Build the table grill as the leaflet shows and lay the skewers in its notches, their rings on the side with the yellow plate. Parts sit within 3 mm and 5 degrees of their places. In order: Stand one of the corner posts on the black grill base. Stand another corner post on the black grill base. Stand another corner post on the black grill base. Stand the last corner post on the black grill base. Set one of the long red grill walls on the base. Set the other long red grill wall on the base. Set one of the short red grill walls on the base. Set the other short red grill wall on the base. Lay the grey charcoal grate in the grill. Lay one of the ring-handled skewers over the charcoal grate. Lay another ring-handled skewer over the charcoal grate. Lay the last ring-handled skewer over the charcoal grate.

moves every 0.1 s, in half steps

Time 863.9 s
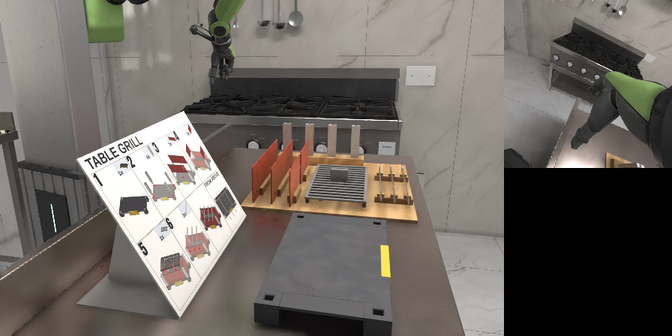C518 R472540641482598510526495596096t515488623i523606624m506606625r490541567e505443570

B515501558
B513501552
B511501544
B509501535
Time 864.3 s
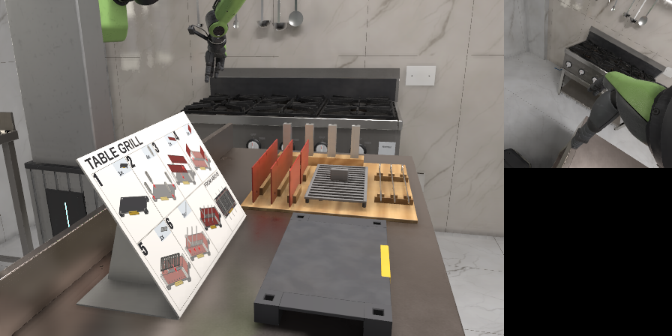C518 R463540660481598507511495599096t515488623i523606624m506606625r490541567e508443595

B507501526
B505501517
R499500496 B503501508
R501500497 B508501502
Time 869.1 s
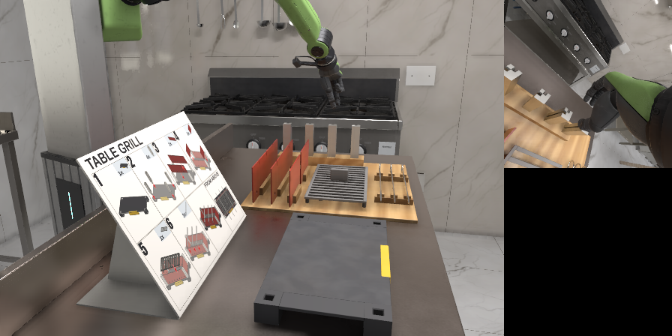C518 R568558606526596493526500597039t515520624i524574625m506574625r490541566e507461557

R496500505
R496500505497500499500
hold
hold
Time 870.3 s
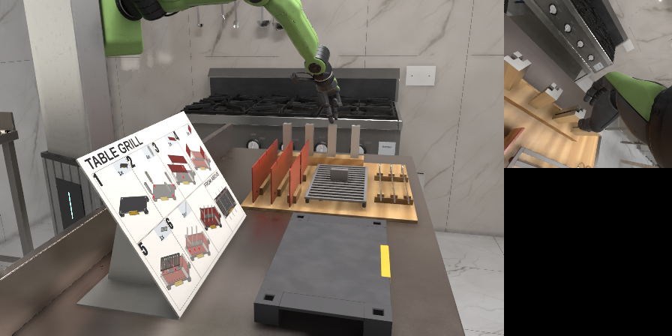C518 R567571606527596492526501596039t515520624i524574625m506574625r490541566e507471558

R502550503e499546498
R502548503e499546498
R504540502e500544500
R504526502e500532500
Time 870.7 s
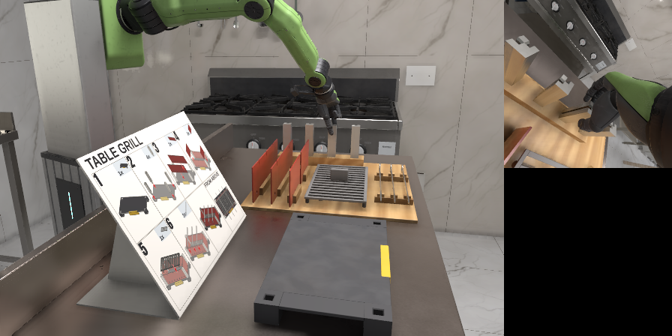C518 R567580607526596492526501597039t515520624i524574625m506574625r490541566e507481558

hold
hold
hold
hold
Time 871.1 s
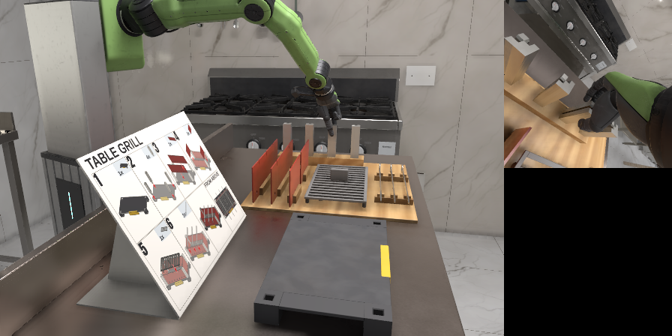C518 R567580607526596492526501597039t515520624i524574625m506574625r490541566e507483558

hold
Rt500505500i500496500m501495500
hold
Ri500496500m500495500
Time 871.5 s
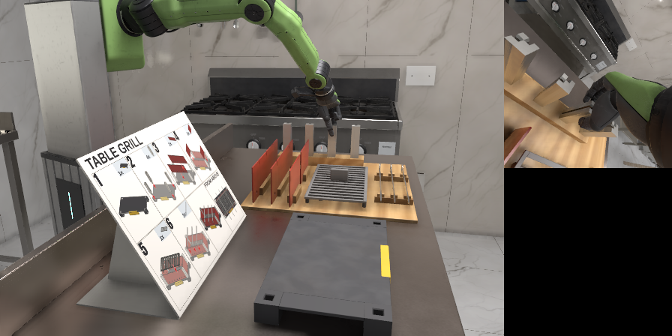C518 R567580607526596492526501597031t515524624i524570625m507569625r490541566e507483558

Rt500504500i500496500m500495500
Rt500504500i500496500m500495500
Rt500504500i500496500m500495500
Rt500499500i500496500m500495500
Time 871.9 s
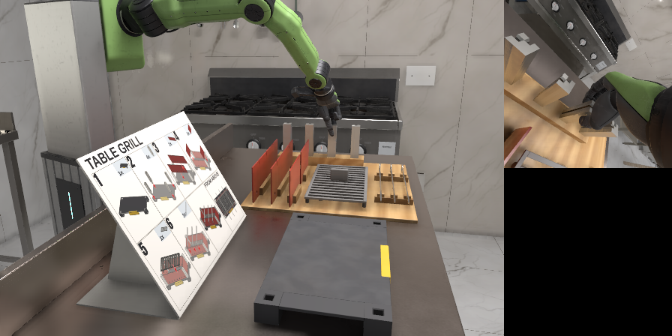C518 R567580607526596492526501597024t515526625i524565625m507565626r490541566e507483558

Ri500496500m500500499
Ri500495500m500501499
Ri500497500
Rt501509498i499498499m500495499r500500499
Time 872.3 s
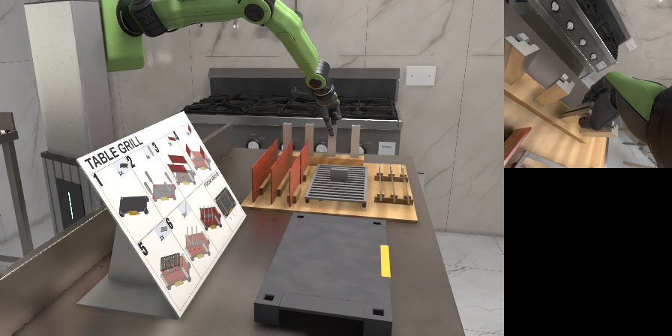C518 R567580607526596492526501597024t515524624i524563626m507565625r490541566e507483558

Rt501517496i499495498m499491498r500500497
Rt502522494i499492497m499489497
Ri499491497r500500497
Ri499490497m500490496r500500497
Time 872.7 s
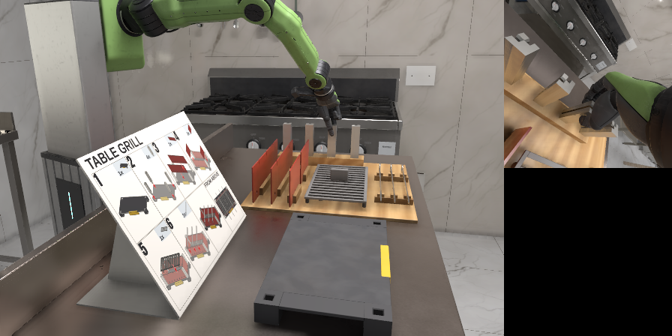C518 R567580607526596492526501597021t515527624i524563625m506562625r490541563e507483558

hold
Rt501520494r500500497
hold
Ri498491497r500500497
Rt502520494
hold
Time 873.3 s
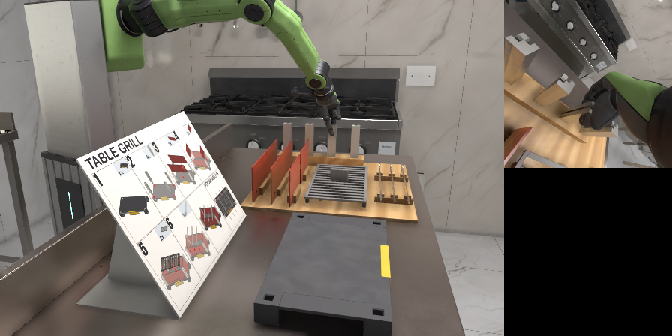C518 R567580607526596492526500597020t515527624i524562625m507562625r490541558e507483558

hold
hold
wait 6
R500496500
R500484500e499486498
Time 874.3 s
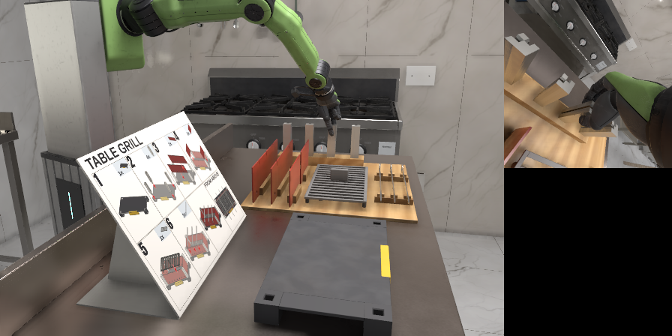C518 R567580607526596492526501597020t516527624i524563625m507562625r490541558e507482558

R500468500e499470498
R498452501e500458500
R497440502e500452500
R497438499500500500500e500452500
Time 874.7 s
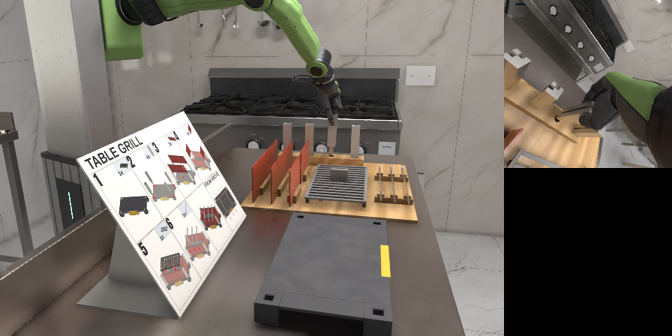C518 R567570607526596493525500597020t516527624i524563625m507562625r490541558e507474558

R497442499e500454500
R496448498e500454500
R494454499e500456500
R493466497e499462498
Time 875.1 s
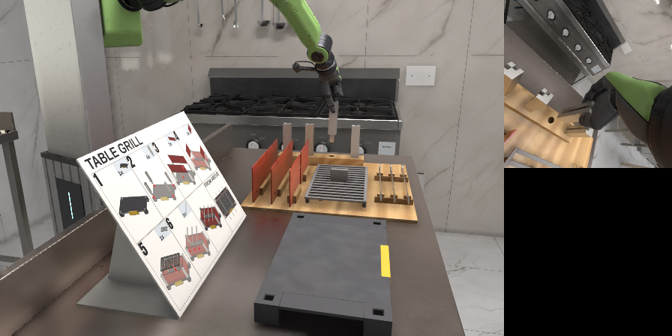C518 R568561607526596493525500597020t516527624i524563625m507562625r490541558e507464558

R494482499
hold
hold
hold
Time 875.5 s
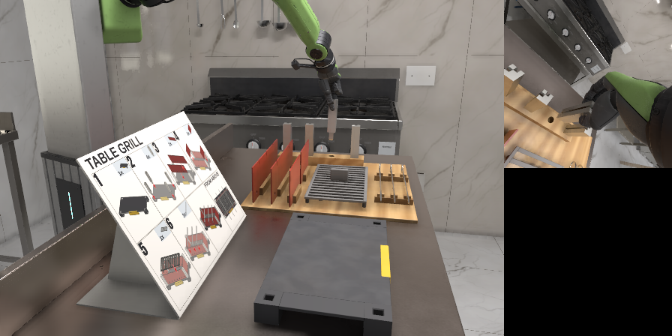C518 R567560607526596493526500597020t516527624i524563625m507562625r490541558e507462558

hold
B500500499
B500500492
B500500479
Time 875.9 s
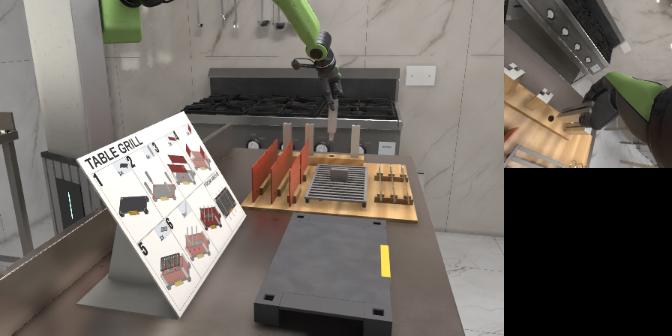C518 R567559605526596492527500596020t516527624i524563625m507562625r490541558e507462557

R501498497 B500500464
B500500451
R498498494 B500500440
B500500431
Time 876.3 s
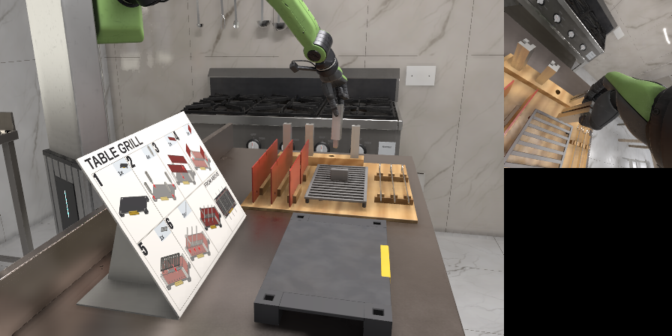C518 R566560576525596488541501591020t516527624i524563625m507562625r490541558e500462541

B500500425
R498500501 B500500423
B500500425
R500498500 B500500430
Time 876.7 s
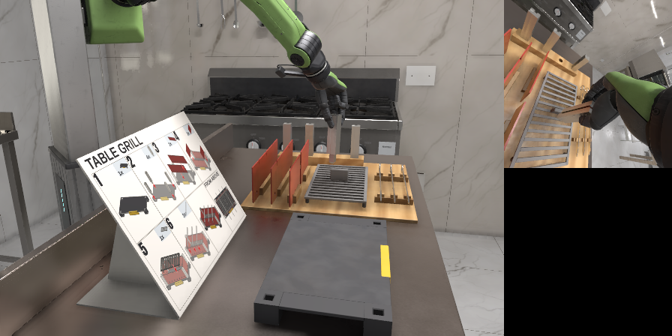C518 R555560537521596483560500580020t516527624i524563625m507562625r490541558e484462518

B500500437
B500500447
R499498506 B500500460
B500500475
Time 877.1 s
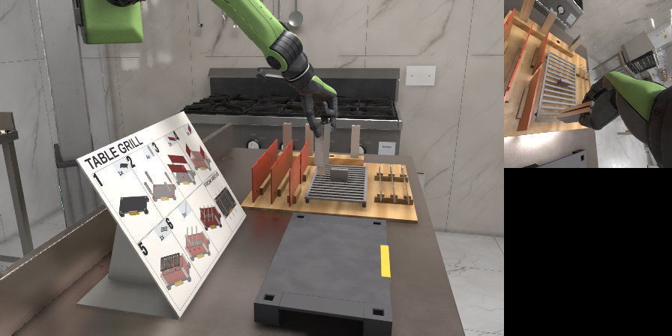C518 R544560513519596481571500571020t516527624i524563625m507562625r490541558e469462503

R502498506 B500500489
hold
hold
hold
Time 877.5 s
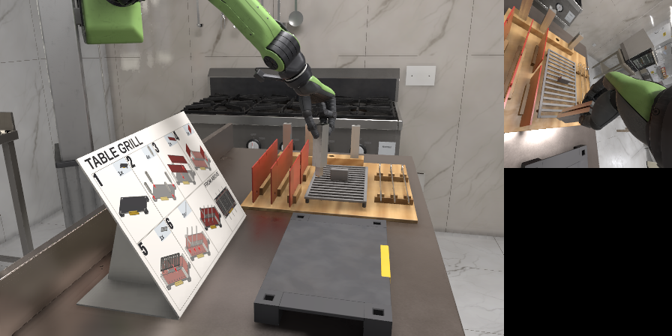C518 R544560512519596480572500570020t516527624i524563625m507562625r490541558e467462501

hold
hold
R502502489501518490500
R506506477501536480500
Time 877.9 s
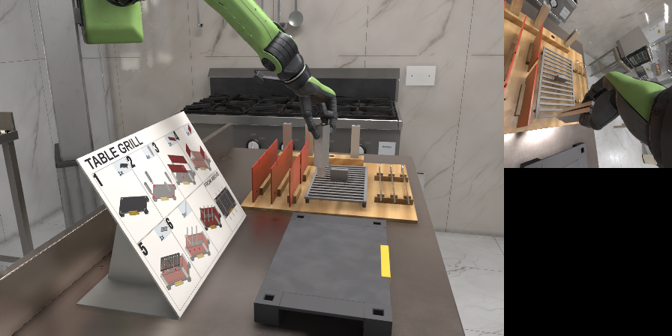C518 R544560511520596479575499567020t516527624i524563625m507562625r490541558e466463500

R504510469504548476500
R500510467502550475500
R495508467501552476500
R495506470500552478500
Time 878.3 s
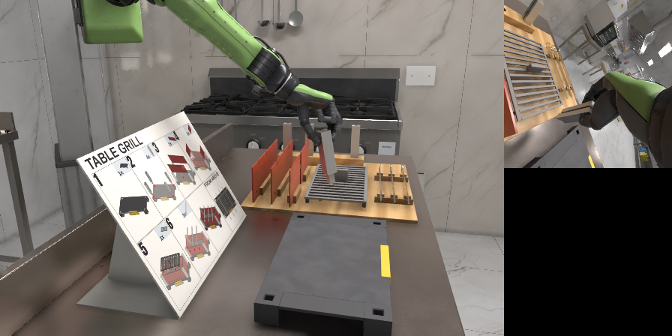C518 R545562504528592472592483536020t516527624i524563625m507562625r490541558e455474494

R493506471500554478500
R494508473501554480500
R495510474502554484500
R497508478502556489500
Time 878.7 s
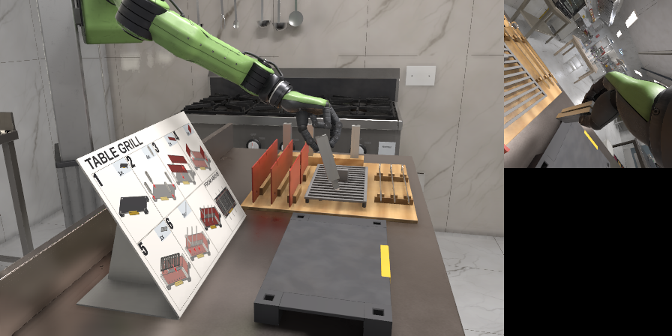C518 R543564497526589462595469493020t516527624i524563625m507562625r490541558e446491494

R500508478503558493500
R503504479505558497500
R504502481507556500500
R501500480508556505500
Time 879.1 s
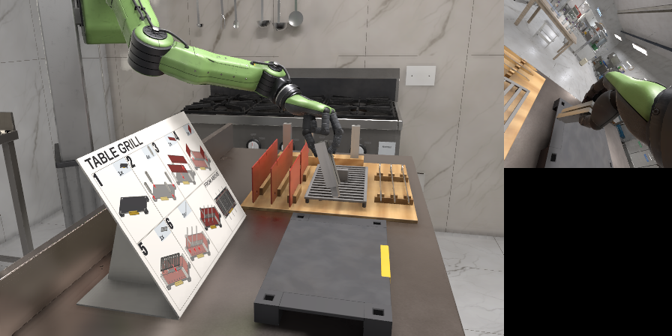C518 R543566493510590458583469454020t516527624i524563625m507562625r490541558e446510503

R497502478509556506500
R493502478512556507500
R491502479513556506500
R488502482514554507500
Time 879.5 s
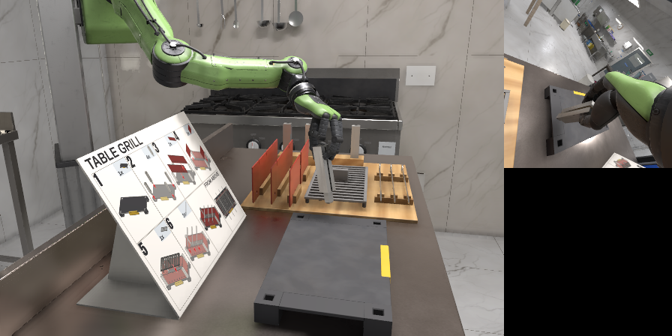C518 R541567489490594468559479422020t516527624i524563625m507562625r490541558e456518514

R485502481514554507500
R481502481513554506500
R477504484512554504500
R475504483512556504500
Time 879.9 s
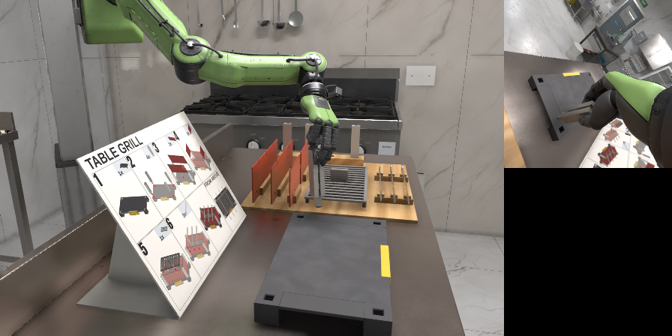C518 R537569486476596485524491403020t516527624i524563625m507562625r490541558e467517522

R471504485512556504500
R469506489512556504500
R467506493509552503500
R468504495507548503500
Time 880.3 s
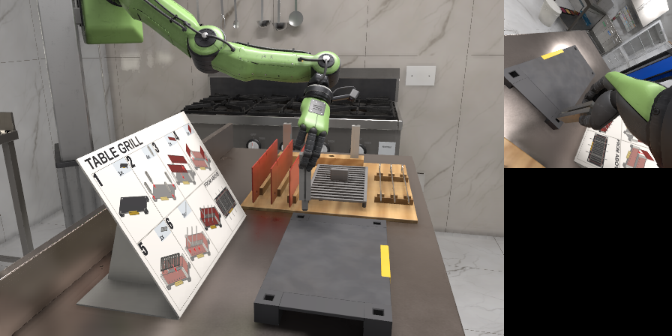C518 R531571484471596504485499401020t516527624i524563625m507562625r490541558e476511528

R478500495504530502500
R489498498503512501500
R497498499500502500500
hold
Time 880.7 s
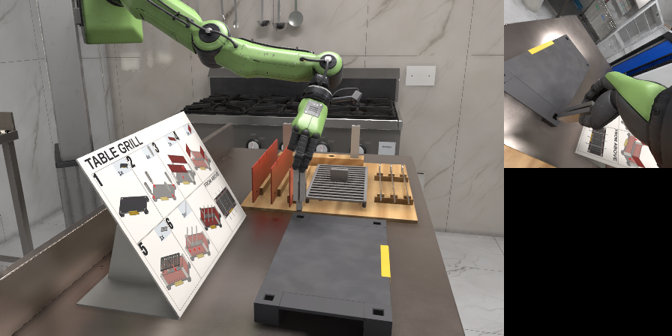C518 R528571484471595508476501403020t516527624i524563625m507562625r490541558e479508529

hold
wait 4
R500496500
hold
R501496497
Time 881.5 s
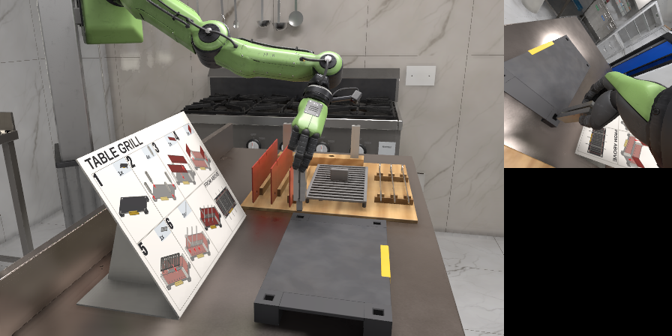C518 R529571484471595508476501403020t516527624i524563625m507562625r490541558e479508529

R501496497
hold
hold
R500498500
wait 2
R500502500
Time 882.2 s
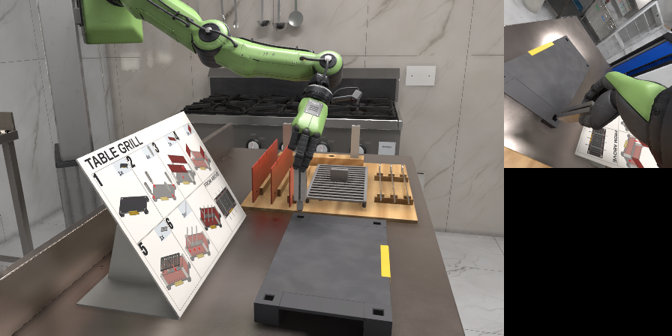C518 R529570483472596508476501403020t516527624i524563625m507562625r490541558e479508528

R500516500e500516500
R500532500500500500500e500536500
R501544502e500546500
R502542499e500544500
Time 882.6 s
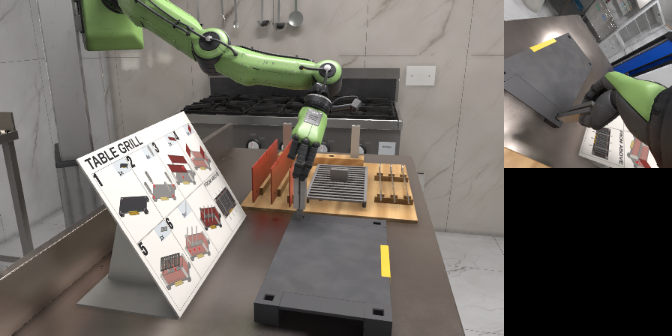C518 R528575483472596508476501403020t516527624i524563625m507562625r490541558e479514528

R500534500e500538500
R498518501e500522500
hold
R498500501
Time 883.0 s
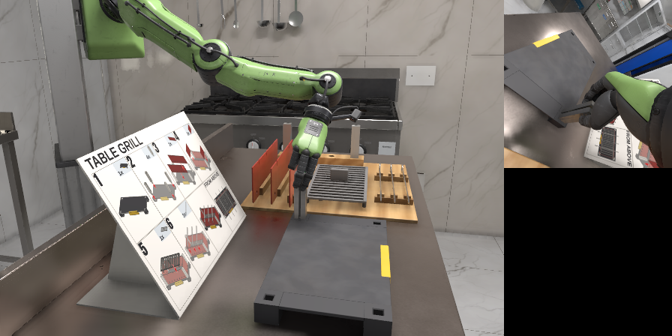C518 R529581483472596508476501403020t516527624i524563625m507562625r490541558e479519528

hold
hold
Rt502513496i499494498m500494497
Rt500503500i500499500m500498500
Rt500499500i500501500m500501500
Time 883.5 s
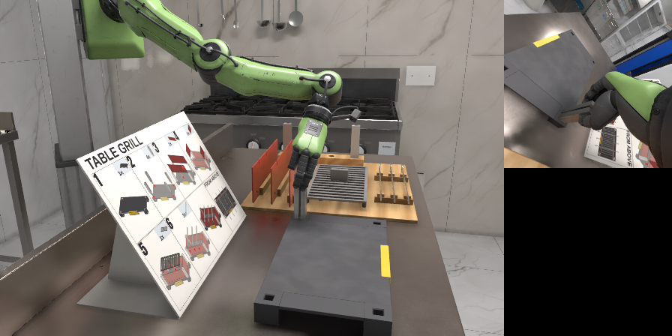C518 R529581483472596508476501403022t516525624i524563625m507563625r490541558e479519528

Rt500498500i500503500m500503500
Rt500497500i500504500m500504500
Rt500496500i500506500m500507500r500500501
Rt499494500i500508500m500509500r500499504
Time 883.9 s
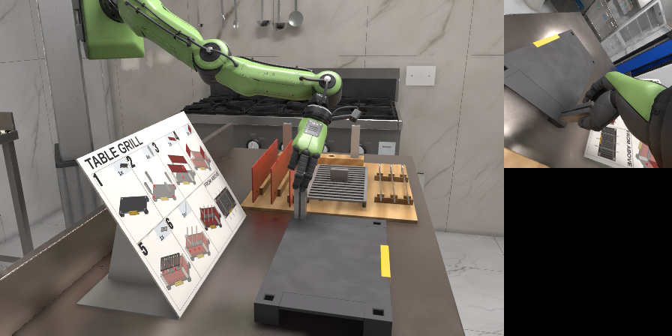C518 R529582483472596508476501403032t516521624i524568625m507569625r490541558e479519528

Rt499497500r500499506
Ri500504500m499504500r500500506
hold
Rr500500502
hold
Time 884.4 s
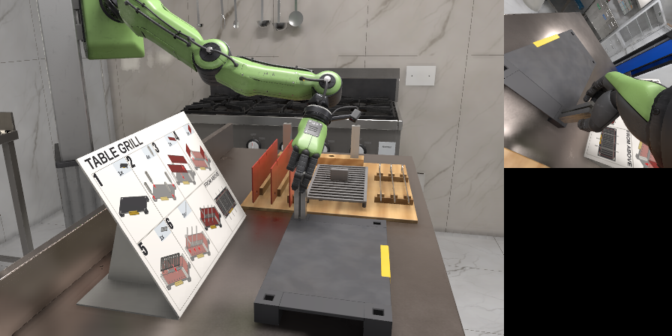C518 R529582483472596508476501403040t515519624i524574625m506574625r491540566e479519528

Rr500500501
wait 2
R500498500
R500488500e500488500
R500470500e500470500
R498456501e500458500
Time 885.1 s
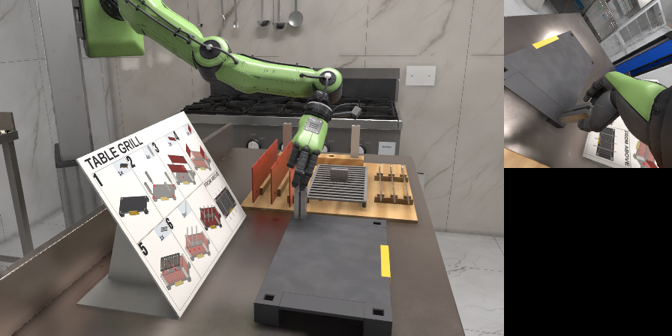C518 R529579483472596508476501403040t515519624i524574625m506574625r490540566e479516528

R498452501e500454500
R498460501e501458502
R500476500e501472502
hold
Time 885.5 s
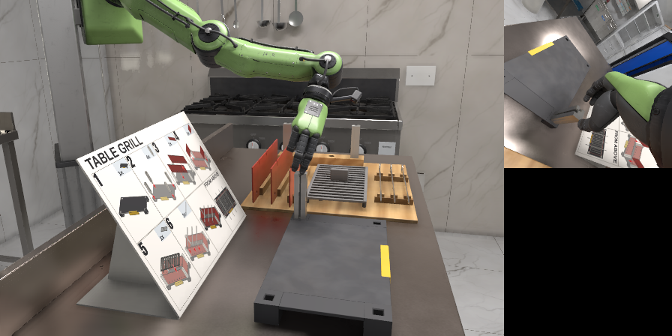C518 R529570483472596508476501403040t515519624i524574625m506574625r490540566e479508528

hold
R501498502
hold
hold
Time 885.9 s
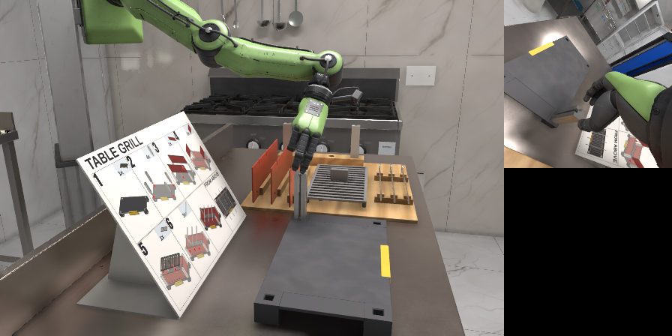C518 R529570483472596508476501403040t515519624i524574625m506574625r490540566e479508528

B500500502
B500500508
B500500519
B500500531
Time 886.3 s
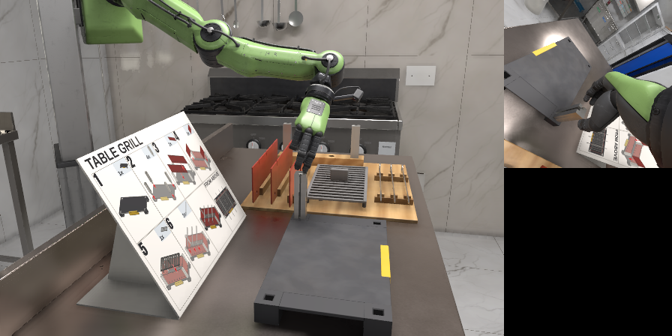C518 R531570486472596507478501402040t515519624i524574625m506574625r490540566e481508531

B500500542
R502500506 B500500551
B500500559
B500500566
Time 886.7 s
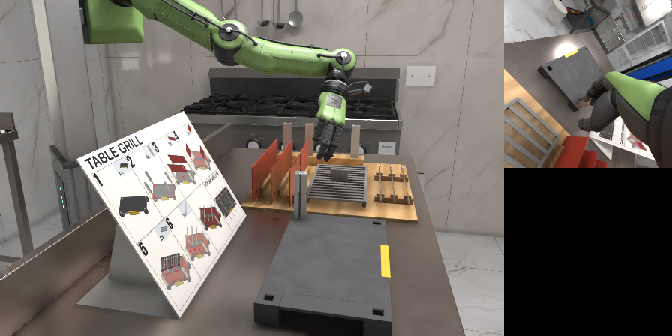C518 R546571509471596503492501400040t515519624i524574625m506574625r490540566e490508545

B500500572
R499498503 B500500577
B500500580
B500500582
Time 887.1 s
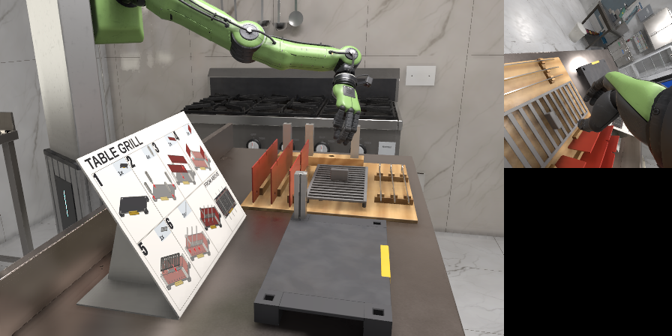C518 R563570547471596497514501401040t515519624i524574625m506574625r490540566e500508570

B500500582
B500500581
B500500579
B500500574
